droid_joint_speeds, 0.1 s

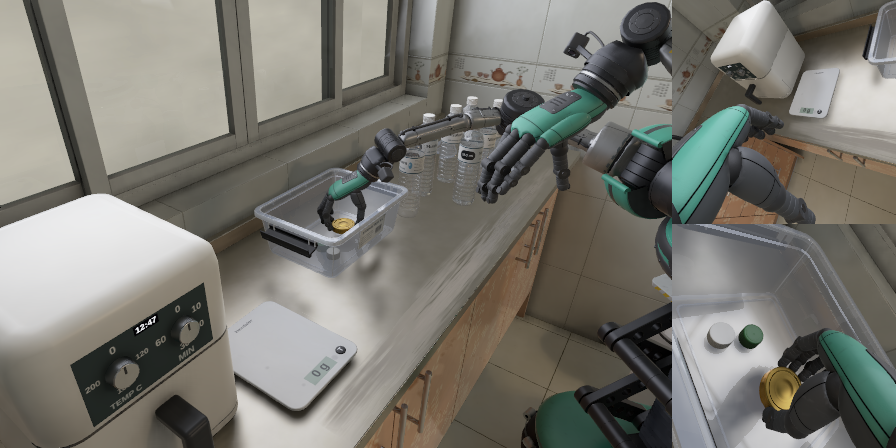R joints 131 49 -123 67 93 -48 28, 734 -383 37, -2 -1 -100, 99 -15 -1, 51, tips 15 14 124, 21 79 125, 4 82 125, -13 76 122, -28 77 109. L joints 145 27 -83 86 89 -97 60, 559 45 328, 0 0 -100, -100 0 0, 96, tips 15 12 123, 21 -106 124, 4 -106 125, -13 -107 122, -28 -104 102. Torso joints 100. Camera 912 589 604, -14 -86 -50, -99 16 1

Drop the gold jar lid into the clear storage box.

[0.03, 0.01, -0.07, 0.05, 0.00, 0.05, 0.04, 0.62, 0.000, 0.000, 0.000, 0.000, 0.000, 0.000, 0.000, 0.000, 0.000, 0.000, 0.000, 0.000, 0.000, 0.000, 0.000, 0.01, 0.00, 0.00, 0.00, 0.00, 0.00, 0.00, 0.00, 0.000, 0.000, 0.000, 0.000, 0.000, 0.000, 0.000, 0.000, 0.000, 0.000, 0.000, 0.000, 0.000, 0.000, 0.000, -0.001]
